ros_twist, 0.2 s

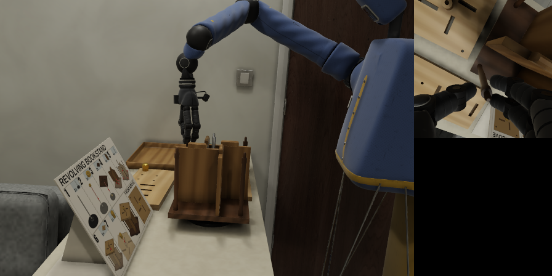R 731 73 251, -5 7 -100, -50 86 8, 18, tips 0 -21 176, 15 19 177, -15 20 178. Base. Camera 460 1403 581, 14 -96 -24, -99 -16 4

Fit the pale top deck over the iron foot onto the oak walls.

twist: {linear: {x: 0.000, y: 0.000, z: 0.000}, angular: {x: 0.00, y: 0.00, z: 0.00}}
gripper: {position: 0.022}
thumb: {thumb_x: 0.000, thumb_y: 0.000, thumb_z: 0.000}
index: {index_x: 0.000, index_y: -0.008, index_z: 0.000}
middle: {middle_x: 0.000, middle_y: -0.011, middle_z: 0.000}
cmd_vel: {linear: {x: 0.000, y: 0.000}, angular: {z: 0.00}}
